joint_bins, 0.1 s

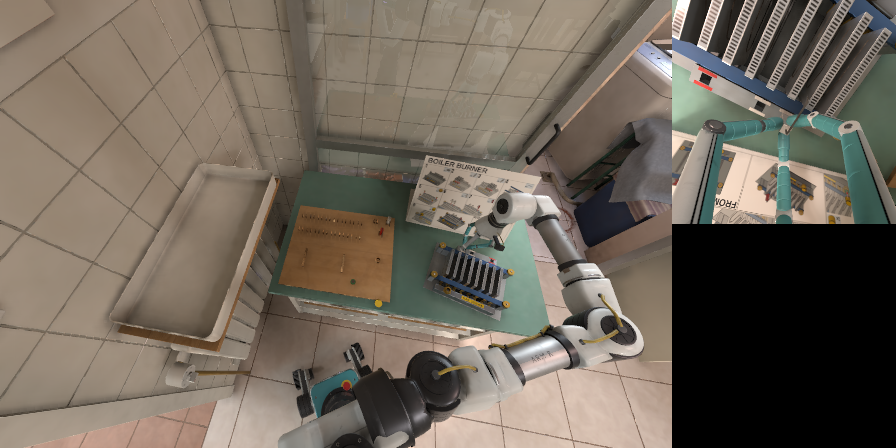R joints 78 103 -76 83 -83 84 118, 370 -666 77, 3 3 -100, 74 67 5, 6, tips 0 -7 197, 9 5 199, -10 6 199. Torso joints 243. Base. Camera 159 -37 989, 47 -18 -86, -36 -93 -1

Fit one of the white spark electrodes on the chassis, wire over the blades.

128 128 128 128 128 128 128 19 128 128 128 128 128 128 128 128 128 128 128 128 128
